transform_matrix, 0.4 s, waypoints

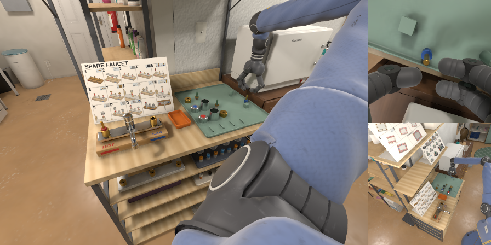R 278 -1022 83, 0 0 -100, 96 -28 0, 17, tips 0 -21 159, 15 19 160, -15 19 160. Base. Head -56 37. Camera 100 -81 521, 44 -66 -61, -83 -56 0
matrix: 0.279 0.960 0.005 0.278 0.960 -0.279 -0.001 -1.022 0.001 0.005 -1.000 0.083; gripper: 0.017; thumb: 0.000 -0.021 0.159; index: 0.015 0.019 0.160; middle: -0.015 0.019 0.160
base: 0.000 0.000 0.000
head: -0.979 0.650

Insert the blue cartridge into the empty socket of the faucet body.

matrix: 0.346 0.938 0.004 0.270 0.938 -0.346 0.001 -1.026 0.002 0.004 -1.000 0.071
